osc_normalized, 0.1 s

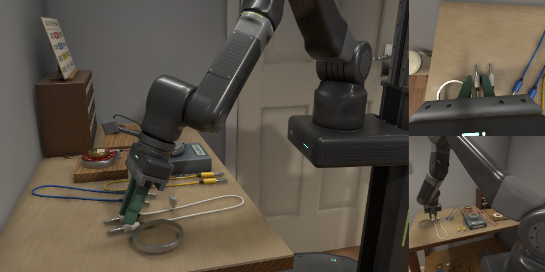R 624 389 36, 39 15 -91, 34 -94 -1, 22. Base. Camera 529 975 363, -7 -95 -30, -100 8 -1

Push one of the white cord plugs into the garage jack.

[0.015, 0.005, -0.040, -0.001, -0.005, 0.000, 0.60, 0.000, 0.000, 0.000]
